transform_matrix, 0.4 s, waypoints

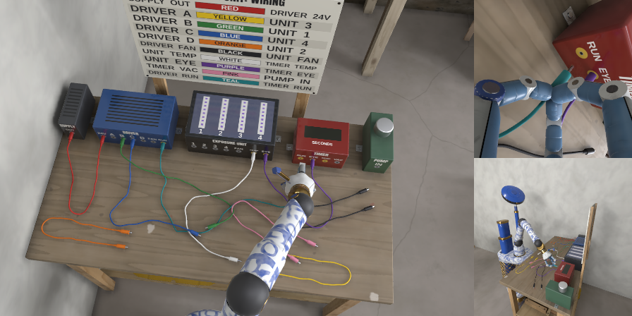R 652 -188 56, 67 -4 -74, 32 -89 34, 1, tips 0 -9 133, 5 3 131, -8 6 133. Base. Camera 46 -51 1478, 41 4 -91, 12 -99 0
matrix: 0.671 0.322 0.667 0.652 0.464 -0.885 -0.039 -0.188 0.578 0.336 -0.744 0.056; gripper: 0.001; thumb: 0.000 -0.009 0.133; index: 0.005 0.003 0.131; middle: -0.008 0.006 0.133
base: 0.000 0.000 0.000

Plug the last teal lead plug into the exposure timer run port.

matrix: 0.665 0.321 0.675 0.662 0.461 -0.887 -0.033 -0.188 0.588 0.333 -0.737 0.051; gripper: 0.000; thumb: 0.000 -0.001 0.127; index: -0.003 -0.002 0.124; middle: 0.002 -0.001 0.124
